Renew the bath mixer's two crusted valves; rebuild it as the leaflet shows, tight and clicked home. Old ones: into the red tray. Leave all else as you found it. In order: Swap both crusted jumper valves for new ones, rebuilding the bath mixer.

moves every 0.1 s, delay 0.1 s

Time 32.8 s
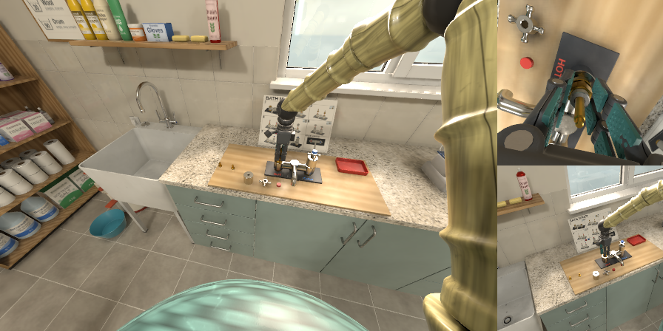C542 R536624406500600500516500599027e569491318

hold
R500500499500489500500
R500500499500468500500
R500500499500453500500e533513504
R500500499500447500500
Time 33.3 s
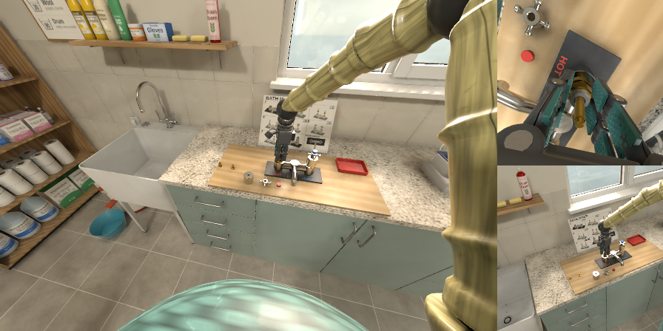C542 R536624406500600500495500600027e573492319

R500500500499447501500e537518505
R499500500499446501500e537521506
R499501500499446501500
R499501500499447501500e531522505
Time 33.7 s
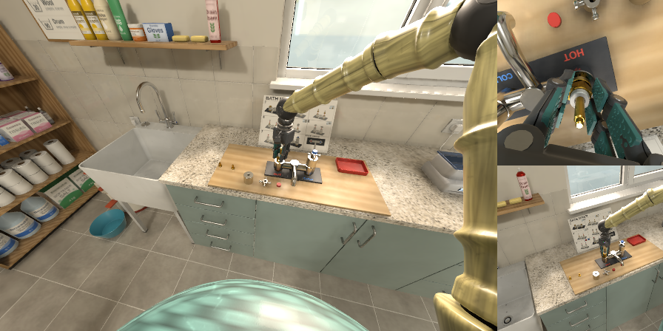C542 R536624406500600501424500565027e588499321

R499501500499446501500
R499501500499446501500e528524504
R499501500499446500500
R499501500499446501500e524524504
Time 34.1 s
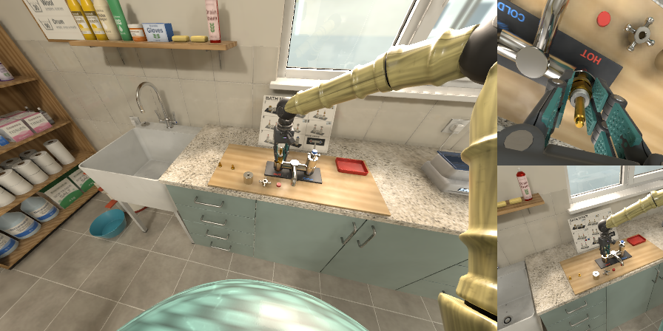C542 R536624406500600500400500491027e599508322

R499501500499447501500
R499501500499447501500e520523504
R499501500499447501500
R498501500499447501500e517522503
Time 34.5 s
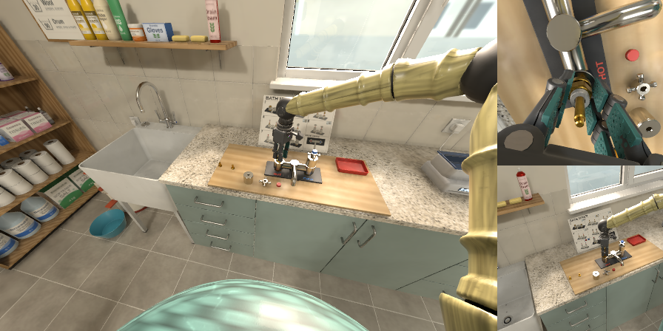C542 R536623406501600500437501422027e608517324

R498501500499446501500
R498501500499446501500e514521503
R498501500499446501500
R498501500499447501500e512521503
